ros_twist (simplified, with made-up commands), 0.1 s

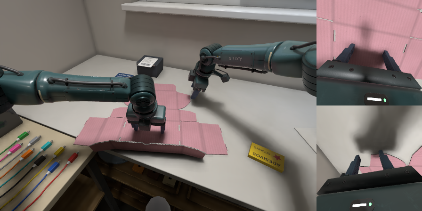R 681 -161 33, 34 8 -94, -93 16 -33, 54. L 471 31 17, 28 -3 -96, -12 -99 0, 83. Base. Head 0 40. Camera 112 0 423, 77 0 -64, 0 -100 0

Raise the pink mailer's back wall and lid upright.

right_twist: {linear: {x: -0.001, y: 0.002, z: -0.012}, angular: {x: -0.34, y: 0.00, z: 0.13}}
right_gripper: {position: 0.054}
left_twist: {linear: {x: 0.000, y: 0.000, z: 0.000}, angular: {x: 0.00, y: 0.00, z: 0.00}}
left_gripper: {position: 0.083}
cmd_vel: {linear: {x: 0.000, y: 0.000}, angular: {z: 0.00}}
head: {pan: 0.00, tilt: 0.00}
